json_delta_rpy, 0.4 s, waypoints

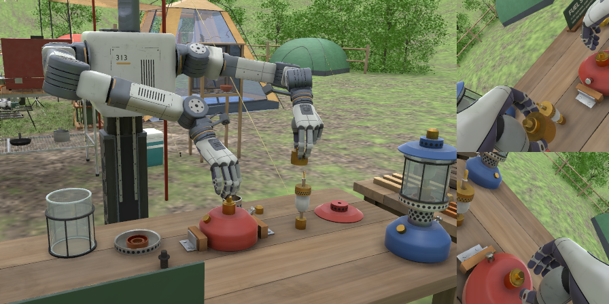R 586 113 139, 6 2 -100, 94 32 6, 33, tips 15 21 124, 21 70 125, 4 67 125, -13 69 122, -28 68 109. L 546 368 207, 0 -1 -100, -96 29 -1, 40, tips 15 -17 124, 24 -72 126, 6 -72 125, -10 -43 56, -22 -42 51. Base. Camera 1548 -340 524, -87 42 -26, 43 90 2

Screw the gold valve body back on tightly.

{"right": {"position": {"x": -24.0, "y": -94.0, "z": -26.1}, "rotation": {"roll": -0.2, "pitch": 0.7, "yaw": -9.3}, "thumb": {"thumb_x": 0.5, "thumb_y": 1.4, "thumb_z": 0.0}, "index": {"index_x": 0.2, "index_y": 0.1, "index_z": 0.1}, "middle": {"middle_x": 0.0, "middle_y": 2.8, "middle_z": 0.0}, "ring": {"ring_x": 0.0, "ring_y": 1.4, "ring_z": 0.0}, "little": {"little_x": 0.8, "little_y": 4.9, "little_z": 0.0}}, "left": {"position": {"x": 17.5, "y": -98.5, "z": -12.4}, "rotation": {"roll": 0.1, "pitch": 0.0, "yaw": -0.1}, "grip": 0.26, "thumb": {"thumb_x": 1.7, "thumb_y": -23.0, "thumb_z": -5.1}, "index": {"index_x": -1.4, "index_y": 11.9, "index_z": -2.3}, "middle": {"middle_x": -0.3, "middle_y": 9.7, "middle_z": -3.2}, "ring": {"ring_x": -0.1, "ring_y": -0.2, "ring_z": -0.1}, "little": {"little_x": 0.5, "little_y": 0.4, "little_z": 0.3}}}
